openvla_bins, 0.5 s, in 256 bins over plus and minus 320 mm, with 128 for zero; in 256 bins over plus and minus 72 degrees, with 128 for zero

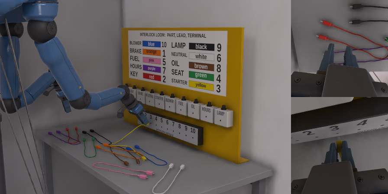R -4 133 2105, 51 71 48, 56 15 -82, 13. L -436 71 2179, 25 93 28, 41 16 -90, 24. Base. Camera 596, -2 -98 -18

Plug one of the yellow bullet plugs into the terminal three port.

136 127 133 128 128 128 1 128 128 128 128 128 128 66 128 128 128
